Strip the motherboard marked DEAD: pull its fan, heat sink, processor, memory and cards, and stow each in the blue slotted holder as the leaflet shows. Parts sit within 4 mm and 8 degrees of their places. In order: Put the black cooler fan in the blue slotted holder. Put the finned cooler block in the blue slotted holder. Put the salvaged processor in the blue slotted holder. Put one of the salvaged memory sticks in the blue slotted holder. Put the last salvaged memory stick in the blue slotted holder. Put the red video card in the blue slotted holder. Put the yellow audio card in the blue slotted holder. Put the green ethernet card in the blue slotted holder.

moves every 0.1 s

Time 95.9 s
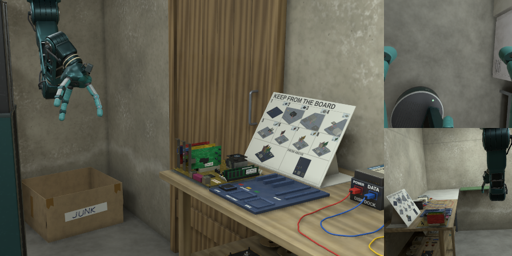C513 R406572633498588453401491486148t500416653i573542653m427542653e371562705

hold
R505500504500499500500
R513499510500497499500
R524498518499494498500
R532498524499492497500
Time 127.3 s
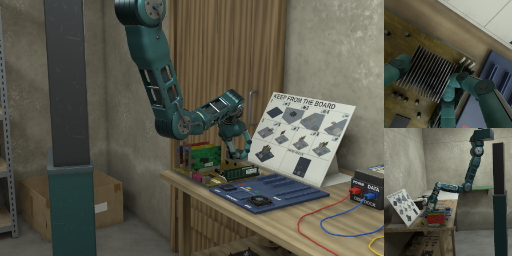C513 R546617669536590523553500415034t500437652i505503651m494503650e489575594

R499493458i471482473m526484477
R498499447i472481473m526484477
R498500443i472481473m526484477
R499502443i472481473m526484477
R499503444i472481473m526484477
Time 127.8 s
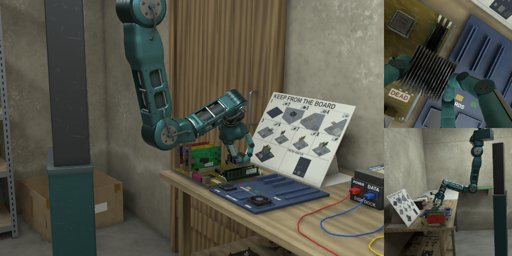C513 R545615642536590523553501415034t500437652i505503651m494503650e480579580

R499503445i472481473m526484477
R499502445t500538494i472481473m526484477
R499502444i472481474m526484478
R499503445i472481474m526483478
R499509454i473480474m525483478
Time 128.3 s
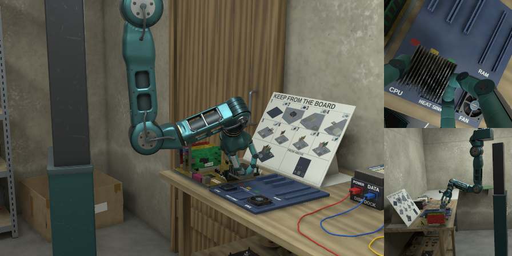C513 R545616613536590523553501415034t500437652i505503652m494503650e470579573

R499515465i473480474m525483478
R500520481i473480474m525483478
R500520494i473480474m525483478
R500513500i473480474m525483478
Ri473480474m525483478
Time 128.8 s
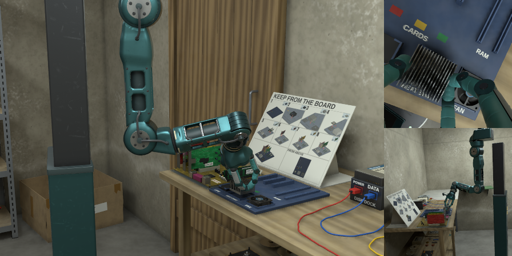C513 R544625603536591523553501415034t500437652i506503652m494503650e468579573

Ri473480474m525483478
Ri473480474m525483478
R500500500i474480474m525483478
R500502500i474479474m525483478
R500503500500500499500i474479474m525483478
R500504500i474479474m525483478
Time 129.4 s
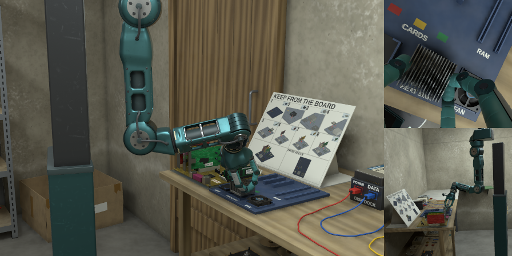C513 R545626603536590523553500415034t500437652i506503651m494503650e467579573

R500505501i474479474m524483478
R500506501i474479475m524483479
R500505500i474479475m524483479
R500503499i474479475m524483479
Ri474479475m524483479
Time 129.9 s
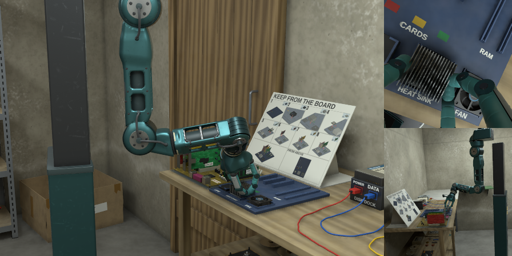C513 R545629603537590523553500415034t500437652i506503652m494503650e467579573

Ri474479475m524483479
Ri474479475m524483479
Rt500512500i490490491m507494494
Rt500485498i507504500m492505501
Rt500482497m493504500
Rt500480496i508504500m491505501
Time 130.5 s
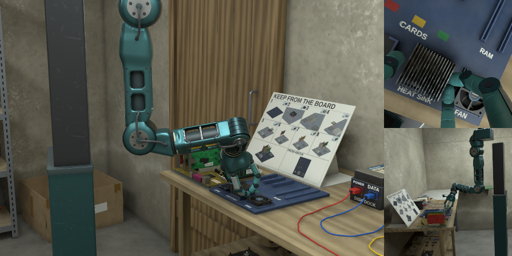C513 R545629603536590523553500415051t500423650i510506651m489506650e467579573

Rt500495499i504503501m496502502
Rt500508502i501501501m499500502
Rt500513504m502499502
Rt500511503
hold
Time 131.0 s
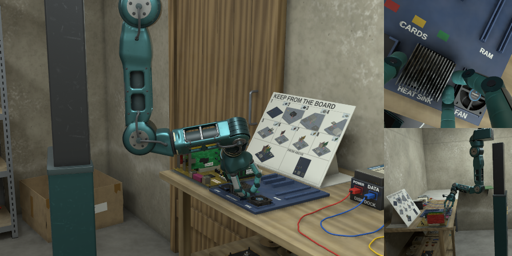C513 R545629603536590523553500415050t500430652i513507652m487507653e467579573

hold
hold
R500493501t500501500
R500484501
R500476503
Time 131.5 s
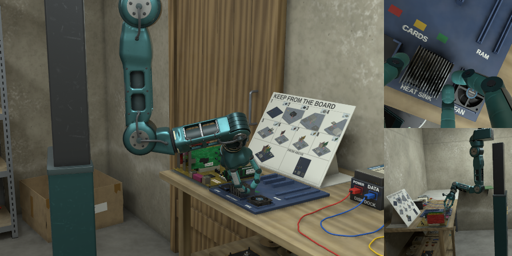C513 R545624603536590523553500415047t500433653i513507652m488507653e467579573

R500472507501500499500
R498475523505499498500
R497483539509498497500
R496488548511498496500
R496489551511499496500
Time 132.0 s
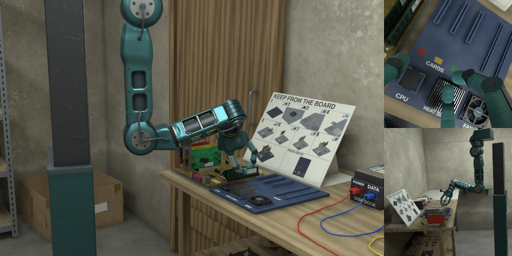C513 R543614621540585534555508417047t500433653i513507652m488507653e467579573

R496490551512499496500
R497491551512498496500
R497491550512498496500
R497490551512498496500
R496490551512498496500
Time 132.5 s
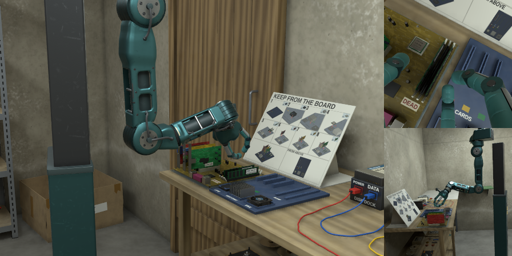C513 R541608649544573552558521421047t500433653i513507652m488507653e469579573

R496490550512498496500
R497492546512498496500
R498493541510498496500
R498494533508499497500
R499495523506499498500
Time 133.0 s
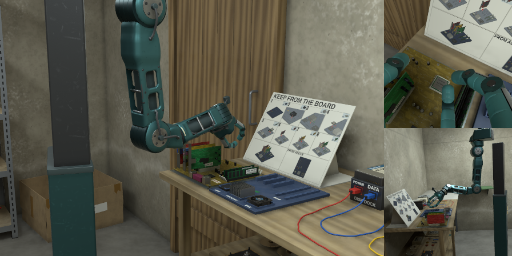C513 R539604671547561564561530427047t500433653i513507652m488507653e473579577

R499498512
hold
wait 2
Ri500500501
R501500500t500496500i508505503m491505503
Rt500492501i528516507m472516507
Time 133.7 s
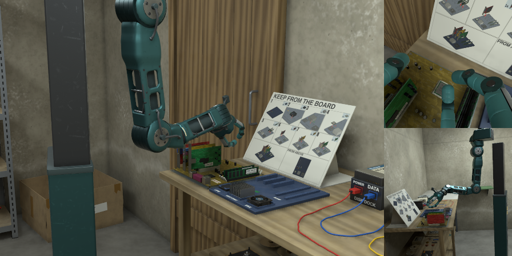C513 R539603672547560566562531428048t500433653i513507653m488507653e474579578

Rt500490501i539523505m457525504
Rt500488500i550529498m457525500
Rt500493500i536521494m468519496
Rt500495499i523513493m477513493
Rt500497499m487508495
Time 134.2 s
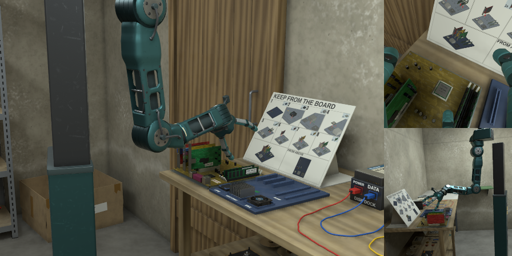C513 R539603672547560566562531428142t500418653i569540654m434538656e474579578

hold
Rt500498500
Rt500498500
Rt500501500
R500501501499500501500t500508500i495497500m504497500
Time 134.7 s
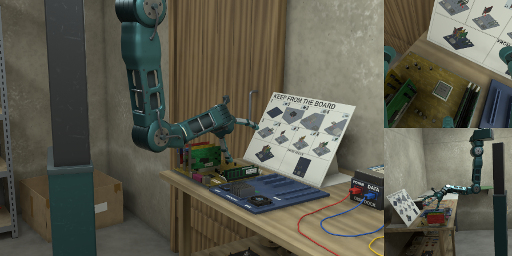C513 R539603673547560566562531428148t500414652i573542652m427542652e474579578

R500502501497500503500t500513500i490494500m509495500
R501504502494500505500t500512500i489494500m510494500
R502506503491500506500t500509500i490494500m510494500
R502508503489500508500t500506500i490494500m510494500
R502508503488500508500t500505500i489494500m510494500
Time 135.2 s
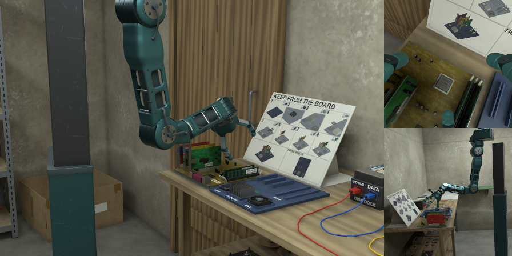C513 R540606673541571557559527424119t500431653i558533652m441534653e479578582

R502508503488500508500t500505500i490494500m510494500
R503507503489500509500t500506500i490494500m510494500
R503507503489500509500t500508500i489494500m510494500
R503508504488500508500t500509500i490494500m510494500
R502509504488500508500t500509500i490494495m510494497
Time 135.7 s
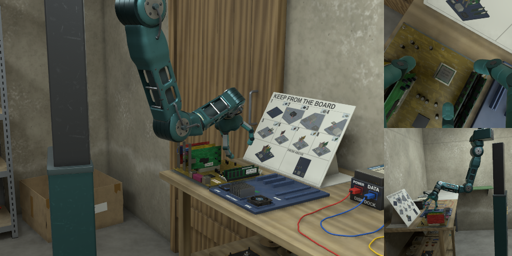C513 R541611675527588538555518419085t500443653i541524652m458524653e488575592

R502508504489500509500t500509500i490494490m510494492
R502508504489500509500t500508500i489494486m510494488
R503508504488500508500t500510498i496498493m506497492
R503508504488500508500t500512492i497498493m504498493
R503508503489500508500t500512489i499499497m503498495
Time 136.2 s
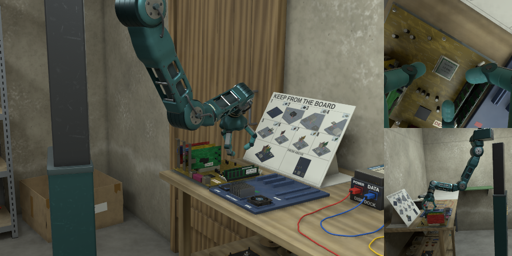C513 R542616676513598518553508416056t500459648i529517638m470517640e497569603

R502509503489500508500t500510488m502499496
R502510504489500508500t500509497i494496497m506496497
R502515504490500507500t500497503i499500500m500500499
R501525502493500505500t500499500
R501530501496500503500t500500494i503502501
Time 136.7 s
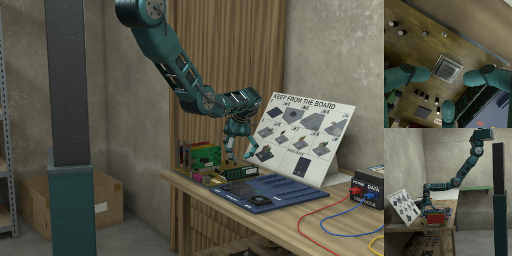C513 R542626677501600501553500415049t500465642i527516637m473516637e506560613

R500526500
R500519500
R500514499
R500509500
R500504500
